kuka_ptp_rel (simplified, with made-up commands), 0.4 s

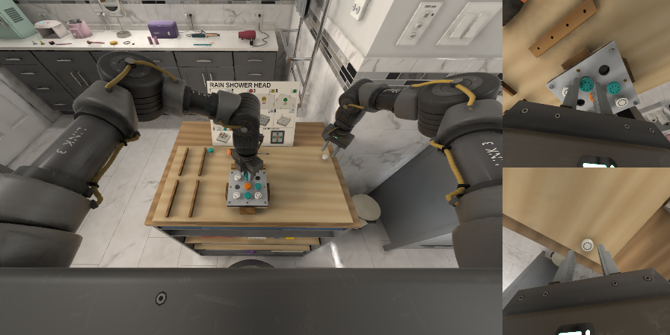R joints 92 27 -125 59 -61 19 -8, 635 -358 66, 0 0 -100, 71 70 0, 42. L joints 95 0 -111 93 -68 3 137, 481 14 101, 0 0 -100, -71 -70 0, 24. Torso joints 826. Base. Head 0 54. Camera 123 0 652, 58 0 -81, 0 -100 0

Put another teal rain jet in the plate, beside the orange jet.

R: PTP_REL {A1 -3.79, A2 -1.64, A3 -0.51, A4 -4.42, A5 2.43, A6 0.25, A7 -1.20}
L: PTP_REL {A1 -0.36, A2 -0.05, A3 -0.22, A4 -0.43, A5 0.19, A6 -0.21, A7 -0.36}
L: GRIP(18.5)
